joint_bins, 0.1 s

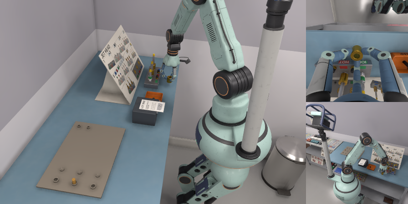R joints 54 26 118 12 31 -124, 241 -348 56, 1 0 -100, 50 87 0, 25, tips 0 -22 146, 18 10 146, -16 9 146. Torso joints 282. Base. Camera 209 908 807, 7 -80 -60, -99 -13 6

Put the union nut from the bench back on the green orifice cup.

127 121 124 125 139 133 18 128 128 128 128 128 128 128 128 128 128 128 128 128
